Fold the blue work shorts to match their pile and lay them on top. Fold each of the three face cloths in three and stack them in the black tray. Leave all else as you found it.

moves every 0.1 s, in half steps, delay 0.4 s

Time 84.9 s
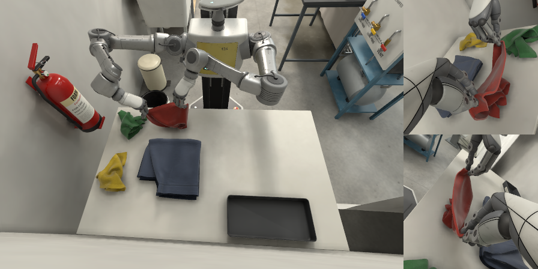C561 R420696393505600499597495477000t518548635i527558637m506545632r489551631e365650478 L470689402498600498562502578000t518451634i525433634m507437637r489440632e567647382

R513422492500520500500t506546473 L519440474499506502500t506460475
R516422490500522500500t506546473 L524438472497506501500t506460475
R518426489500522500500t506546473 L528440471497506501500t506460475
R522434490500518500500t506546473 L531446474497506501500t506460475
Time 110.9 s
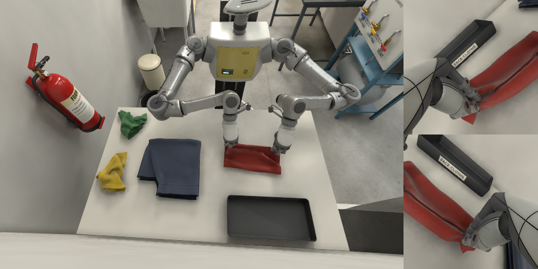C561 R530711352500600497499497400000t517542635i518557636m507548568r489546560e444681390 L582711345499600497523503597000t517460635i527445636m507444636r489449631e669686402

Rt503528488 Lt503472489
R499490502t503528488e494486500 L499490502t503472489
R499476502t503528488e497468497 L499476504t503472489
R499460504500498500500t503528488e495448496 L499460504t503472489
R498448506t503528488e497446497 L498448506t503472489
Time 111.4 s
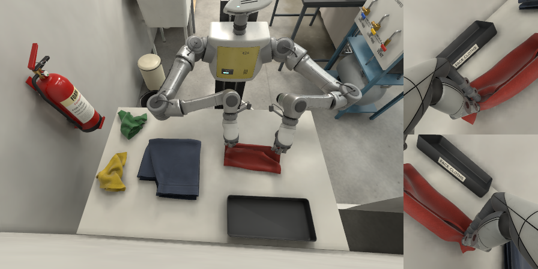C561 R531710352500600497499497400000t517542635i518557636m507548568r489546560e444681390 L582710345499600498523503597000t517460635i527445636m507444636r489449631e669686402

R499438504t503528488e499452497 L498440506500498500500t503472489
R498434506500498500500t503528488e496442499 L498434508t503472489
R498436506t503528488e495426503 L499434510t503472489
R499434508500498500500t503528488e494430504 L499434510t503472489
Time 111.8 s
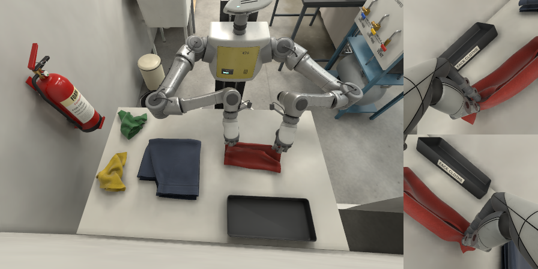C561 R531705352500600497500497400000t517542635i518557636m507548568r489546560e443672390 L582705345499600497523503597000t517460635i527445636m507444636r489449631e669681401

R499432508501498498500t503528488 L498432512t503472489
R499436510t503528488 L500436513503498499500t503472489
R499434508502498501500t503528488e499440508 L500434513t503472489
R499436510502496501500t503528488e495428515 L500436515t503472489
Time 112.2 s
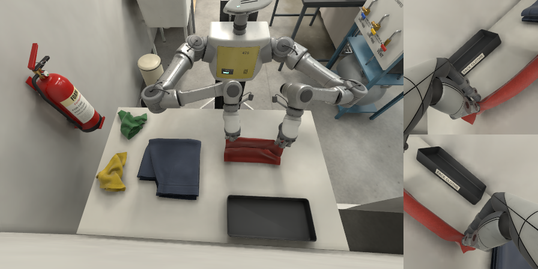C561 R531692353500600497501498400000t517542635i518557636m507548568r489546560e443658390 L582692347499600497523503597000t517460635i527445636m507444636r489449631e668673399

R500436513t503528488 L500436519t503472489
R499436516t503528488 L499436523t503472489
R500438519502498501500t503528488 L500436525503498499500t503472489e499442504
R500438521502496501500t503528488 L500438525t503472489e505432512
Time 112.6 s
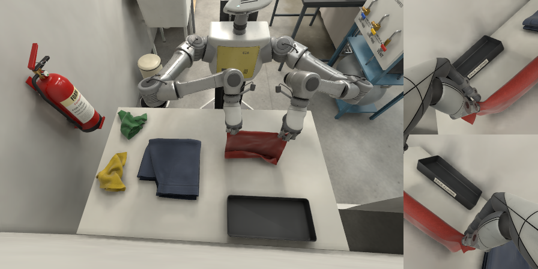C561 R531679355500600498502498400000t517542635i518557636m507548568r489546560e443647392 L582679349499600498522502598000t517460635i527445636m507444636r489449631e667665397

R499440523t503528488e501452515 L502440528t503472489e503442511
R499446523500498500500t503528488e496442524 L501446530t503472489e502452513
R500456519502498501500t503528488e498452520 L500454525t503472489e502456513
R501466517t503528488e500472513 L500464519502498501500t503472489e503462511
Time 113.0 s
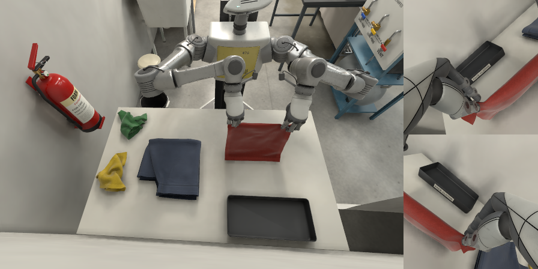C561 R531667358500600499504499400000t517542635i518557636m507548568r489546560e443638394 L583667353500600499521501598000t517460635i527445636m507444636r489449631e667653398

R499480510t503528488 L498480512t503472489e500478506
Rt503528488 L498492506t503472489
Rt503528488 Lt503472489
R499498502t503528488 L499498502t503472489
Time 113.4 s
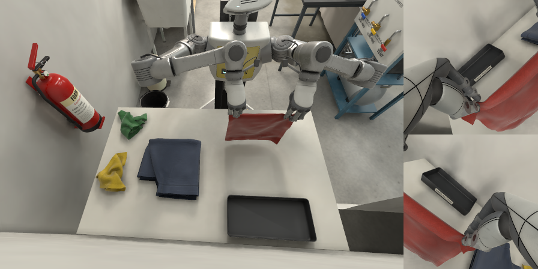C561 R531657362500600500506500400000t517542635i518557636m507548568r489546560e443628398 L583657358500600499521501598000t517460635i527445636m507444636r489449631e667644401

Rt503528488 Lt503472489
Rt503528488 Lt503472489
R498502506t503528488 L498502506t503472489
R498510512t503528488 L498510512t503472489
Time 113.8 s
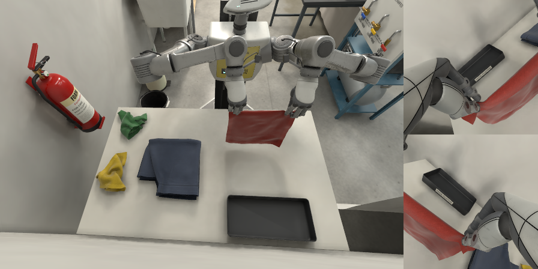C561 R531655362499600500506500400000t517542635i518557636m507548568r489546560e443627398 L583655359500600500520500598000t517460635i527445636m507444636r489449631e667643401

R498518518t503528488 L500518519t503472489
R500526521t503528488 L500526521t503472489
R500530515t503528488 L500530515t503472489
R499534502t503528488 L499534502t503472489
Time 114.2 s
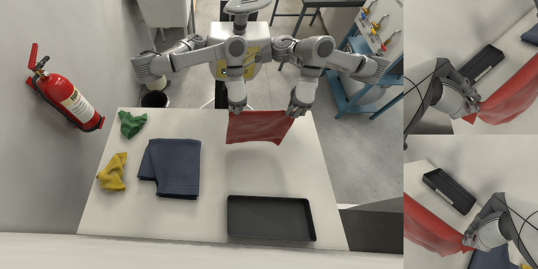C561 R531656363499600500506500400000t517542635i518557636m507548568r489546560e443628398 L583656359500600500520500598000t517460635i527445636m507444636r489449631e668643402

R499534485t503528488 L499532485t503472489
R496534472t503528488 L496532472t503472489
R496528461t503528488 L496528461t503472489
R495522456t503528488 L495522456t503472489
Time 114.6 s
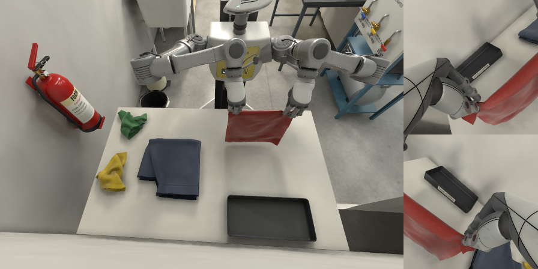C561 R531661365499600500506500400000t517542635i518557636m507548568r489546560e442631397 L583661362500600500520500598000t517460635i527445636m507444636r489449631e670646403

R494518454t503528488 L496518455t503472489
R495514450t503528488 L495514450t503472489
R494514446t503528488 L494514446t503472489
R495514444t503528488 L495514444t503472489
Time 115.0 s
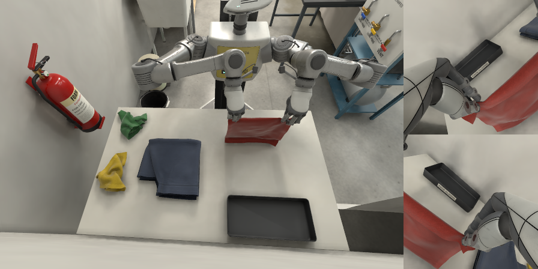C561 R531668359499600501506501400000t517542635i518557636m507548568r489546560e442636395 L583668356500600501520499598000t517460635i527445636m507444636r489449631e669651400

R496518446t503528488 L496518446t503472489
R495520450t503528488 L497520451t503472489
R494524452t503528488 L496524453t503472489
R496524455t503528488 L494524452t503472489
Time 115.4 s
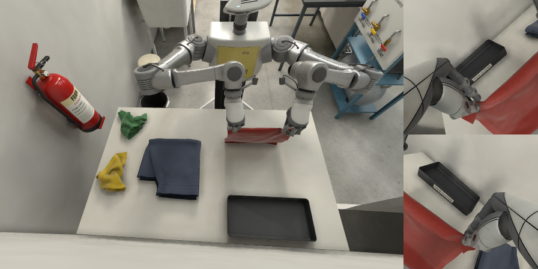C561 R530671348499600501506501400000t517542635i518557636m507548568r489546560e443640393 L582671345500600501520499598000t517460635i527445636m507444636r489449631e665655397

R496528455t503528488e507520492 L494526452t503472489
R496530455t503528488 L496530455t503472489
R496532455t503528488 L497532457t503472489
R495534456t503528488 L497534457t503472489
